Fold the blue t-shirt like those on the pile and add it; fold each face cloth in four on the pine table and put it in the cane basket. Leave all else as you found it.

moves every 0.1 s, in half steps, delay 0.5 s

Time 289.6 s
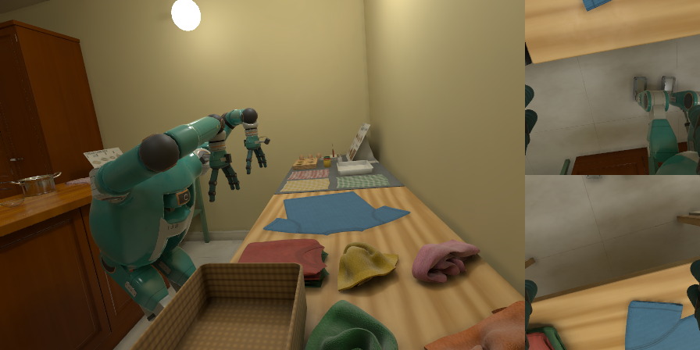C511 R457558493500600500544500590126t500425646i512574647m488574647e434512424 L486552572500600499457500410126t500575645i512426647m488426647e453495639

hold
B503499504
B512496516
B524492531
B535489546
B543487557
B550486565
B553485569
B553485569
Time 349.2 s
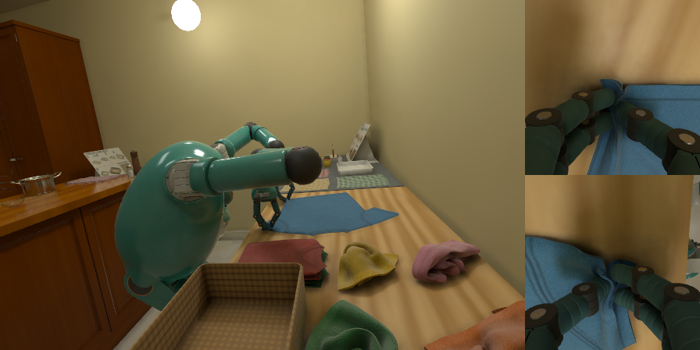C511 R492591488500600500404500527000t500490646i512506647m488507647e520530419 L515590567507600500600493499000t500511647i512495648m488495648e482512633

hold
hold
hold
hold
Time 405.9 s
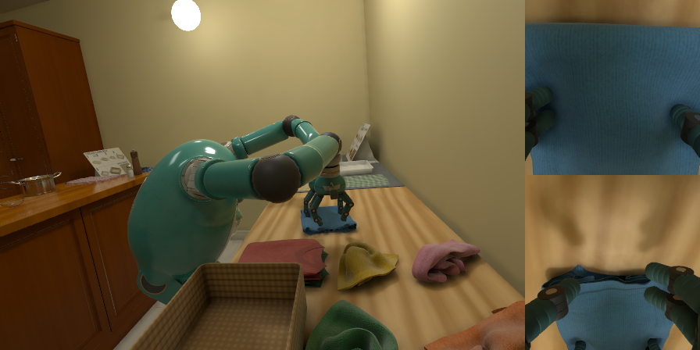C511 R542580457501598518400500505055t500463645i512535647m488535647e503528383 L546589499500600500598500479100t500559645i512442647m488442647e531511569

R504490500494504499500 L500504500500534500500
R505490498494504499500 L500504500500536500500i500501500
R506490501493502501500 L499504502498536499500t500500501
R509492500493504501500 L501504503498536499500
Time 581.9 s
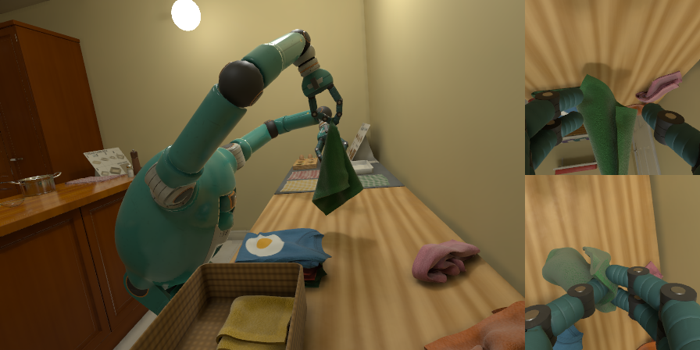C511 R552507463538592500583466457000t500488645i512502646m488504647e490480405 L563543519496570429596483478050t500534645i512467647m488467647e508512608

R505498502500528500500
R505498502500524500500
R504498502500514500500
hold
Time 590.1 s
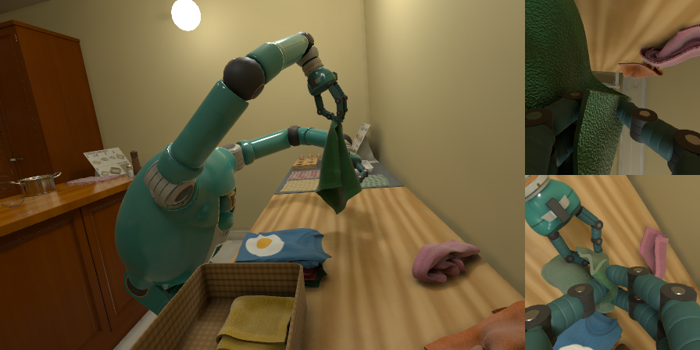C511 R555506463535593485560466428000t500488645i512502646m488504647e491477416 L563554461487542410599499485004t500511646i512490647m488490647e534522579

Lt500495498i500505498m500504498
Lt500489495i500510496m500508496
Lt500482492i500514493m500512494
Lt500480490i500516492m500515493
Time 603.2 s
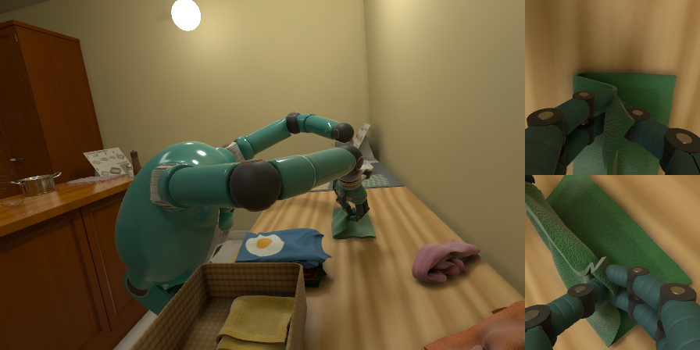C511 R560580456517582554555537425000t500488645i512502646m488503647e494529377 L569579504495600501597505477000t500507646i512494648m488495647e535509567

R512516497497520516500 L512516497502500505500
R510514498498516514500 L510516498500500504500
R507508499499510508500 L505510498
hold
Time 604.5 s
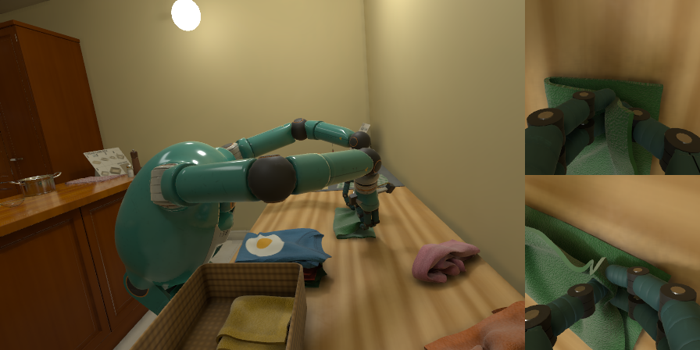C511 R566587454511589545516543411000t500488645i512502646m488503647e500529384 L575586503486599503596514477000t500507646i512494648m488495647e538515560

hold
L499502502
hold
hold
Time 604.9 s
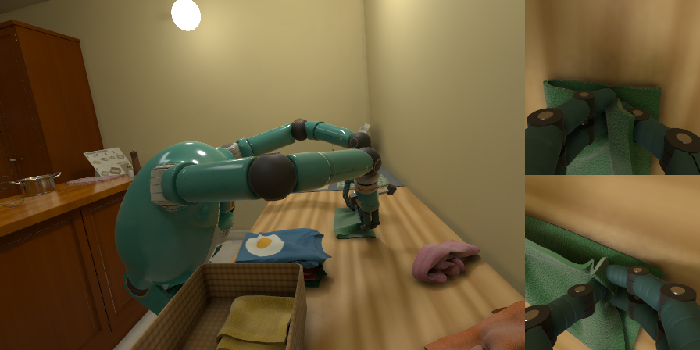C511 R566588453510590541508541409000t500488645i512502646m488504647e501528385 L575587503486599503596514478000t500507646i512494648m488495647e539515560

hold
R499502497t500514494i500491496m500488494 L502500501t500484491i500513493m500512494
R500502496t500504497i500503498m500500497 L504500500t500496496i500502496m500501497
R501502494t500490500i500518501m500516499 L505500498t500512499i500487499m500487499
R501502492t500483501i500524501m500522500 L505500498t500520500i500480500m500480500
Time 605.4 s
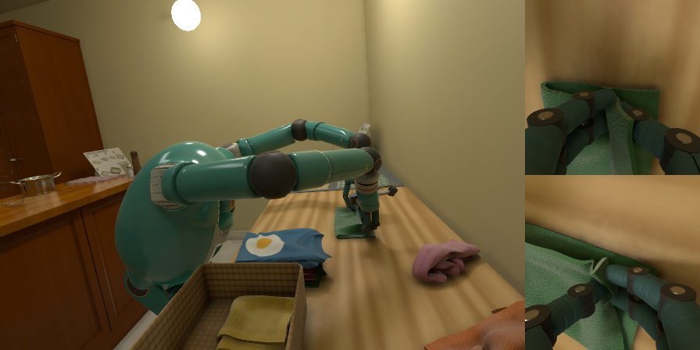C511 R566589452510591540505540408000t500488645i512502646m488504647e501527385 L575588503486599503596514478000t500507646i512494648m488495647e539516560

R500502491t500482501i500524501m500523500 L507500499t500521501i500479501m500479501
R499500493t500490500i500513500m500514500 L507500499t500512500i500488500m500488500
R500500491t500497500m500506500 L508498497t500504500
R500502491m500503500 L508498497
R500502491m500503500 L508498497
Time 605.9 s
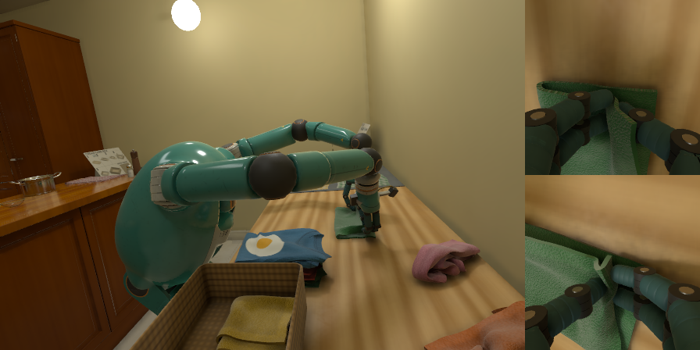C511 R566589451510591540505540408017t500480645i512515646m488515646e500528385 L576588503486599504596514478014t500516645i512485646m488485646e539516559

R500502491m500503501 L508498497
R499502488m500504501 L508496497
R499502488 L508496497
L505498498
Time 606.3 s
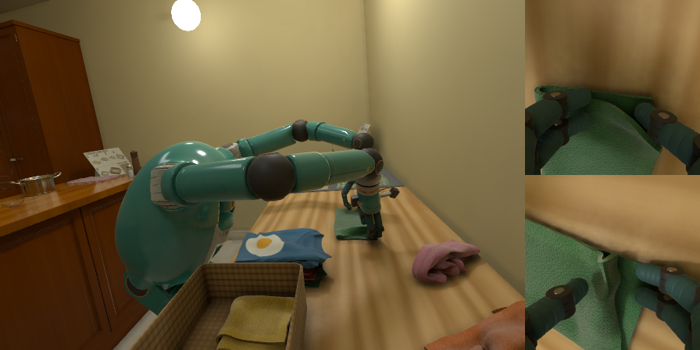C511 R566589449510591540505540408039t500471645i512528646m488526646e500528384 L578588503486599504596514478037t500528645i512474646m488474646e539516558

R501502498m500505501
hold
hold
hold
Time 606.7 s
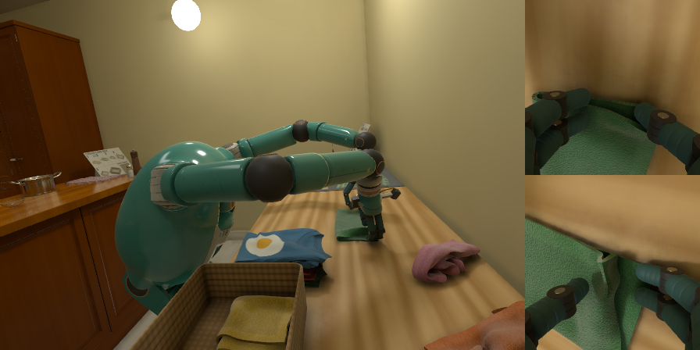C511 R566589447510591540505540408039t500471645i512528646m488526646e499528382 L579587502486599503596514478037t500528645i512474646m488474646e539517556

R503496499493500501500m500506502 L500494500
R505490498488500503500 L500486500
R507484499483500503500e516470527 L500482500
R505484498480502504500m500501500 L500482500
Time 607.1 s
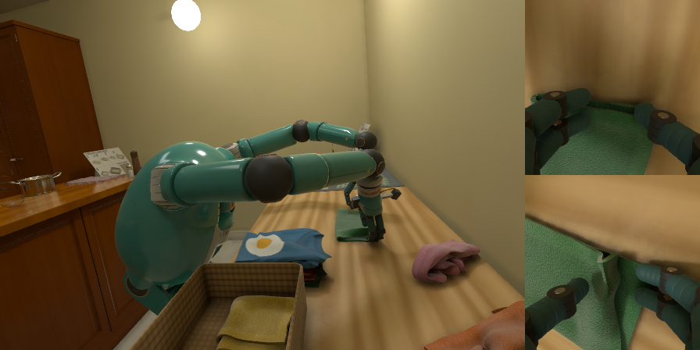C511 R566589447510591540505540408039t500471645i512528646m488527646e499528382 L580587502486599503596514478037t500528645i512474646m488474646e540517556

R508484497478502505500m500497499 L501478503
R509492495475500506500 L503476508
R510496493473500507500m500497499 L505476518
R509498491475500506500 L506476527
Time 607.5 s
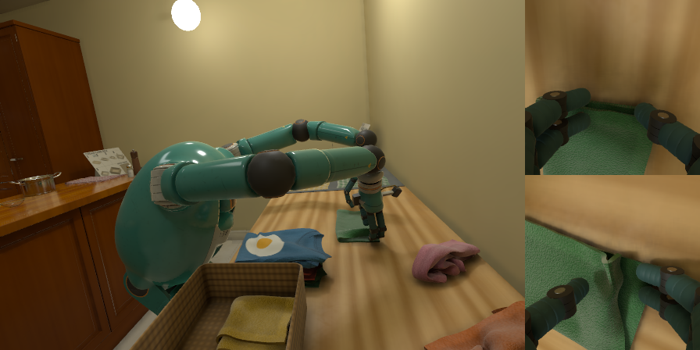C511 R567588446508594532504532405041t500471645i512528646m488532648e501525386 L580585502486599503596514478037t500528645i512474646m488474646e539516556

R507500490478500505500 L502474534500500496500
R501502492483500503500 L497474536499502493500e485474539
R500506496488500501500 L488472541499502493500
R500510496492500503500 L482474545499500493500
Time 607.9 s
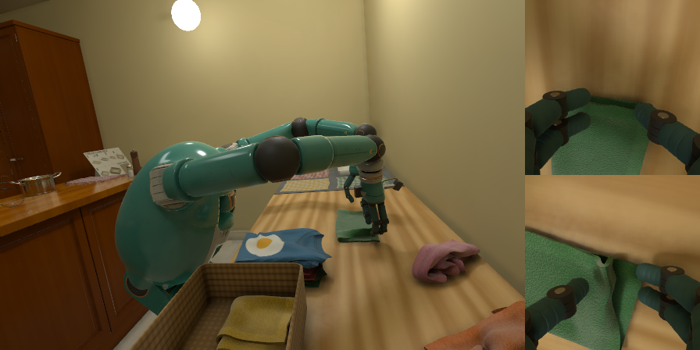C511 R569586444503599514503514401040t500471645i512528646m488529647e505520394 L580580504486599503596514478037t500528645i512474646m488474646e538514558

R500514496492500503500 L481476546497500492500
R500512496493500501500 L487478544497500492500
R498510495496500500500 L490478542499500493500
R498508495497500501500 L494482539500500496500
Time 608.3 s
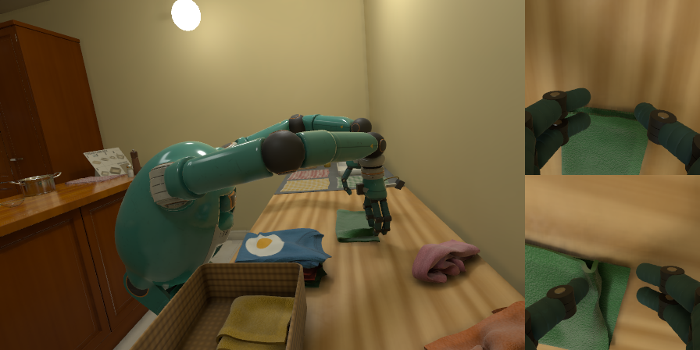C511 R570586442501600501502501400040t500471645i512528646m488528647e508519400 L579574512490599503597510477037t500528645i512474646m488474646e535509566

R498508495 L497484536500500496500
R500508496 L498486534
R500506496498500499500 L498488530499500497500
R499504497 L498490523499500497500
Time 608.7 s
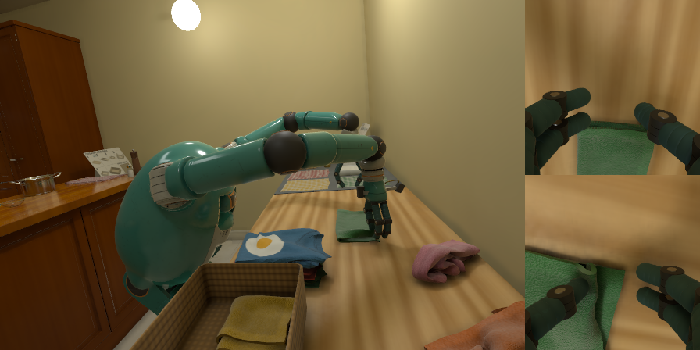C511 R569589441499600496503496400040t500471645i512528646m488528647e509520402 L576569522497600501597504477037t500528645i512474646m488474646e530506578

R499502497 L501494513
hold
hold
hold
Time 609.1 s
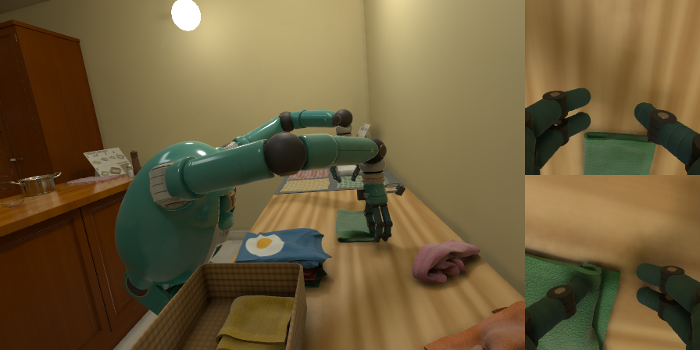C511 R569590440499600495503495400040t500471645i512528646m488528647e509520401 L575565530500600500597500477037t500528645i512474646m488474646e526505585

R500490500
R500478500
R500470500
R499470502500498500500
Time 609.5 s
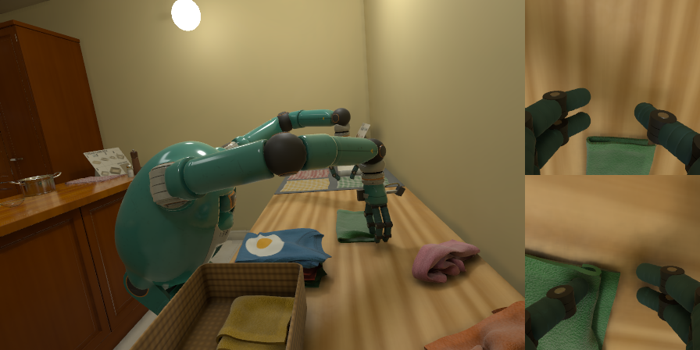C511 R569590439499600495503495400040t500471645i512528646m488528647e508520401 L576565531500600500597500477037t500528645i512474646m488474646e525505586

R499472502500486500500
R497476501502472501500
R493476501504456502500e494488493
R488476503504442502500e492484490
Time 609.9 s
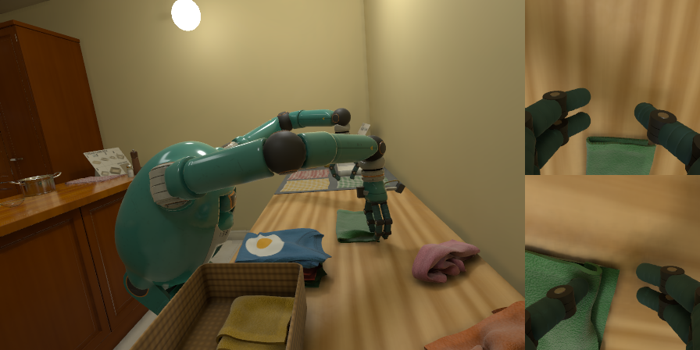C511 R569587439499600495503495400040t500471645i512528646m488528647e508518401 L576565531500600500597500477037t500528645i512474646m488474646e525505586

R483476508502436501500
R479478508502432501500
R477484507504432502500
R479486508504432502500 L500500500
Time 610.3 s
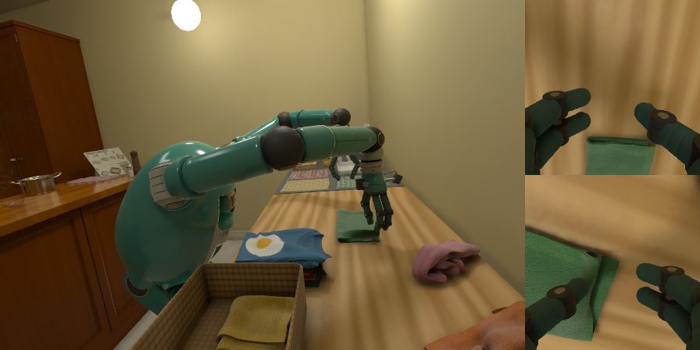C511 R568581440499600496523496403040t500471645i512528646m488528647e507516400 L576565531500600500597500477037t500528645i512474646m488474646e525505586

R482492505502430501500e494500489
R485496504502428501500e493496490
R485498504502428501500
R488498503500428500500
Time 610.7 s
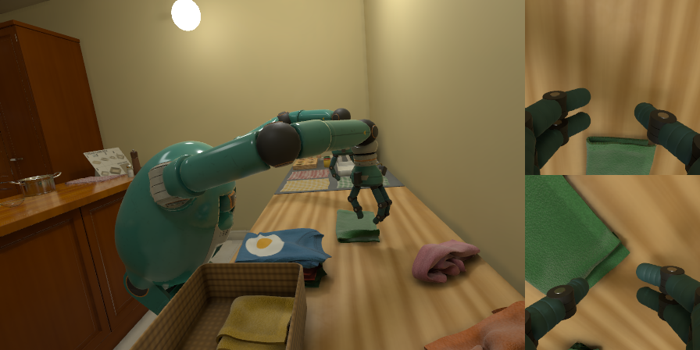C511 R564576442500600498568499426040t500471645i512528646m488528647e505514397 L576565531500600500597500477037t500528645i512474646m488474646e525505586

R488500501499430502500
R488500503500430500500
R488500503500430500500e498502495
R490500502501432498500e496498494
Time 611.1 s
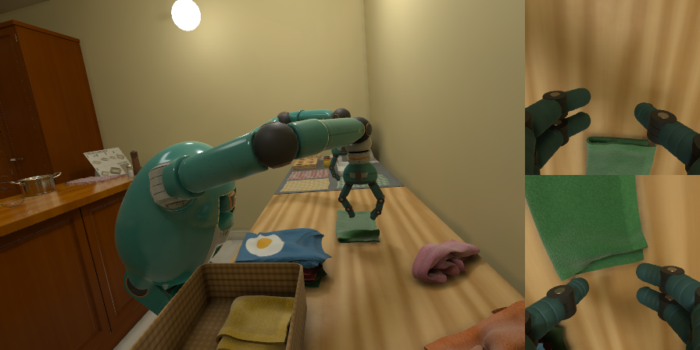C511 R560575443500600500596500472040t500471645i512528646m488528647e504514394 L575565531500600500597500477037t500528645i512474646m488474646e525505586

R492502503503436497500
R492506503506436496500
R493510501506438496500
R493512501504442495500
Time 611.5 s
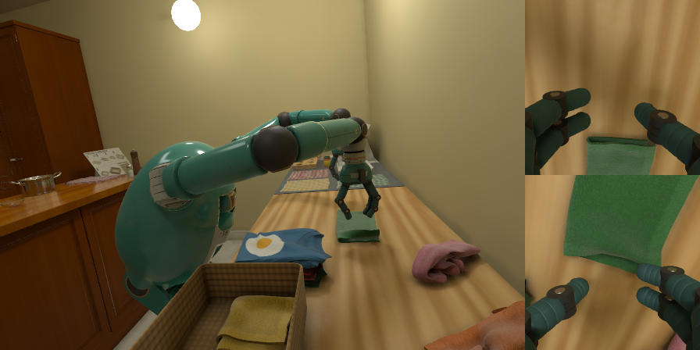C511 R557575443500600500597500525040t500471645i512528646m488528647e503516393 L576565531500600500597500477037t500528645i512474646m488474646e525505586

R495514502504446495500
R495516502504448495500e491510485
R496516500504450495500e494508489
R496512500504456495500e496512489
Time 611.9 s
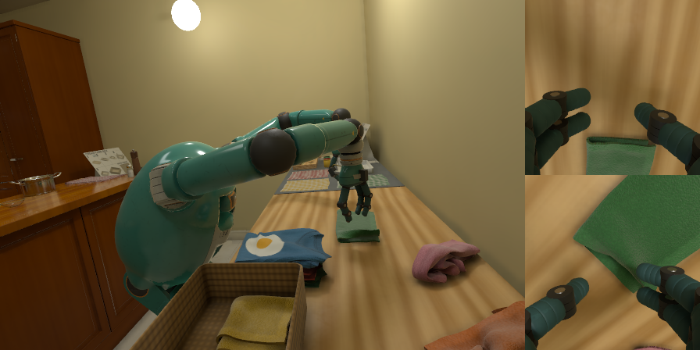C511 R556576444502600504573496568040t500471645i512528646m488528647e502518389 L575565531500600500597500477037t500528645i512474646m488474646e525505586

R497508501503474497500e498508495
hold
hold
hold
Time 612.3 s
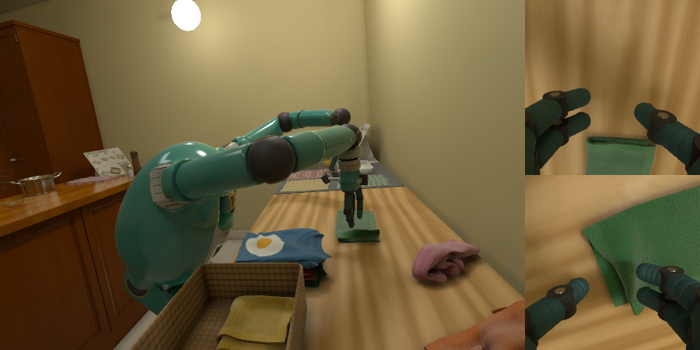C511 R554579444503600508541492591040t500471645i512528646m488528647e501520387 L576565531500600500597500477037t500528645i512474646m488474646e525505586

R498512499500500500500
R496524500
R493532501500498500500
R492534503
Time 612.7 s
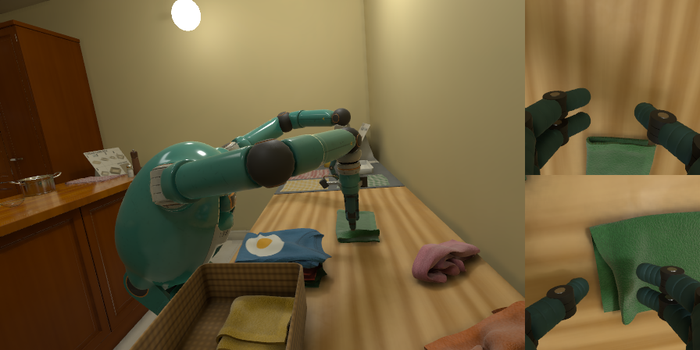C511 R554580445503599510530490595040t500471645i512528646m488528647e500521386 L576565531500600500597500477037t500528645i512474646m488474646e525505586

R492532503
R495528502
R497516503
hold
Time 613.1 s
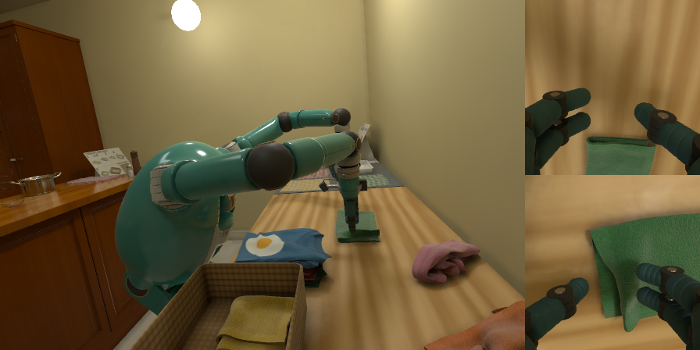C511 R553584445503599510529490595040t500471645i512528646m488528647e500524385 L576565531500600500597500477037t500528645i512474646m488474646e525505586

hold
hold
R501502498
R501504498
